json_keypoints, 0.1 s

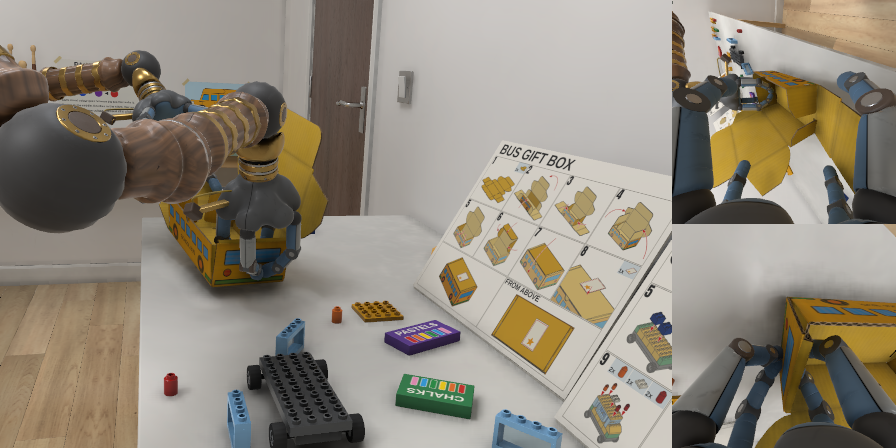R 653 -191 41, 18 29 -94, 65 69 33, 9, tips 0 -12 174, 19 2 173, 3 16 174, -12 -3 173. L 621 83 175, 6 -80 -60, -66 42 -62, 183, tips 0 105 179, 96 0 179, 0 -97 179, -113 0 178. Base. Camera 191 -1131 371, 53 82 -23, 84 -53 6
{"right": {"points": [631.4, -225.8, 154.2, 643.3, -200.9, 36.5, 661.9, -181.1, 46.1], "thumb": [0.0, -12.2, 174.4], "index": [18.9, 2.2, 173.4], "middle": [2.6, 16.2, 173.7], "ring": [-11.7, -3.2, 172.7]}, "left": {"points": [613.2, 179.0, 247.7, 553.6, 126.0, 112.3, 687.4, 40.9, 238.5], "thumb": [0.0, 105.5, 179.2], "index": [95.6, -0.1, 179.0], "middle": [-0.1, -96.8, 179.2], "ring": [-112.8, 0.1, 177.6]}, "base": [0.0, 0.0, 0.000]}

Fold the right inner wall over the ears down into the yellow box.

{"right": {"points": [631.5, -226.4, 154.6, 646.3, -197.9, 38.5, 659.2, -184.2, 45.2], "thumb": [0.0, 0.6, 165.9], "index": [9.9, -7.7, 168.3], "middle": [-7.9, 2.7, 165.5], "ring": [12.2, 0.8, 153.8]}, "left": {"points": [611.5, 150.5, 244.8, 555.9, 102.5, 108.5, 684.9, 15.3, 227.1], "thumb": [0.0, 101.4, 179.3], "index": [90.7, -0.1, 179.0], "middle": [-0.1, -92.8, 179.2], "ring": [-106.2, 0.1, 179.2]}, "base": [0.0, 0.1, 0.000]}
